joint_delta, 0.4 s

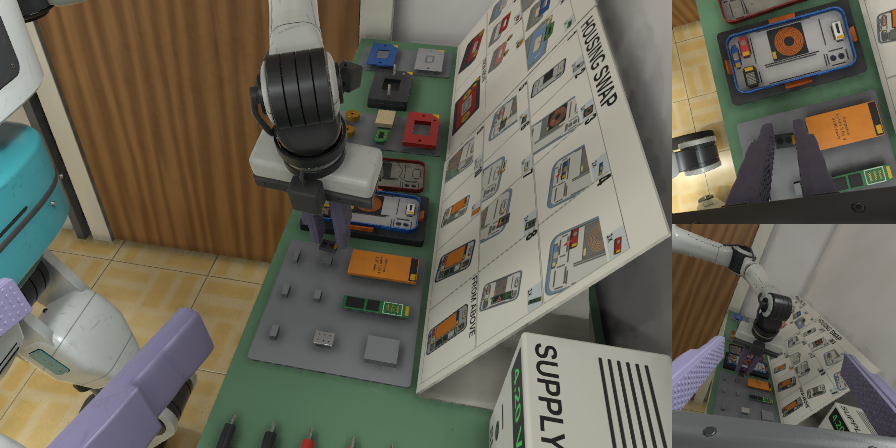R joints 15 48 19 115 -52 76 -59, 402 -206 303, 24 97 -7, 93 -21 29, 128. L joints 97 24 -101 97 -92 99 157, 455 151 49, 3 32 -95, 99 -11 0, 21. Torso joints 281. Camera 564 -354 533, -15 73 -67, 98 20 0

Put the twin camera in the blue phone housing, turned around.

L511530496544457473342497
